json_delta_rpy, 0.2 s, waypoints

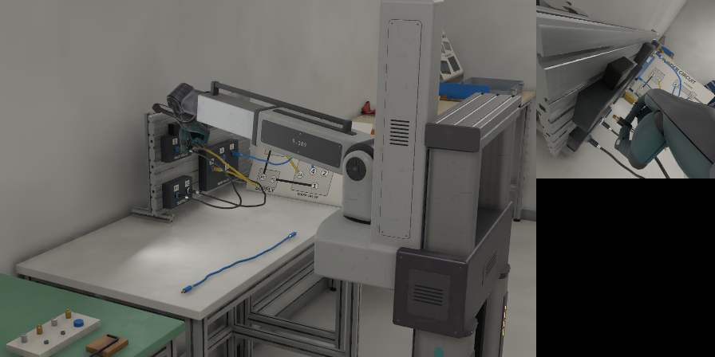R 758 -272 223, 14 1 -99, 8 -100 0, 0, tips 19 38 103, 19 58 104, 7 33 70, -8 29 64, -17 31 57. Base. Camera -550 1724 809, 44 -86 -27, -89 -46 0

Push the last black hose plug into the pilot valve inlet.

{"arm": {"position": {"x": 0.0, "y": 0.0, "z": 0.1}, "thumb": {"thumb_x": 1.8, "thumb_y": 16.9, "thumb_z": -10.7}, "index": {"index_x": 4.0, "index_y": -15.9, "index_z": -11.2}, "middle": {"middle_x": 0.0, "middle_y": 0.3, "middle_z": -0.5}, "ring": {"ring_x": -0.2, "ring_y": 0.3, "ring_z": -1.0}, "little": {"little_x": 0.5, "little_y": 0.1, "little_z": 0.6}}, "base": {"forward": 0.1, "left": 0.0, "turn_left": 0.0}}
